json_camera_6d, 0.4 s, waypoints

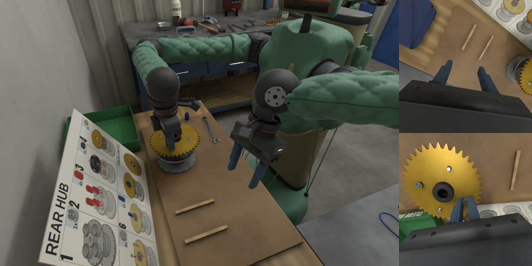R -91 36 725, 1 77 63, 42 57 -71, 12. L 103 97 551, -23 86 46, -60 -50 62, 60. Camera 616, -1 -77 -63
{"right": {"position": [-0.091, 0.036, 0.725], "rotation": [0.909, -0.274, 0.315, 0.417, 0.570, -0.708], "gripper": 0.012}, "left": {"position": [0.103, 0.097, 0.551], "rotation": [-0.763, 0.131, -0.632, -0.602, -0.500, 0.623], "gripper": 0.060}}

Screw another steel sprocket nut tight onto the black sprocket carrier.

{"right": {"position": [-0.092, 0.036, 0.725], "rotation": [0.888, 0.281, -0.364, -0.460, 0.565, -0.685], "gripper": 0.000}, "left": {"position": [0.103, 0.097, 0.551], "rotation": [-0.764, 0.131, -0.632, -0.601, -0.501, 0.622], "gripper": 0.060}}
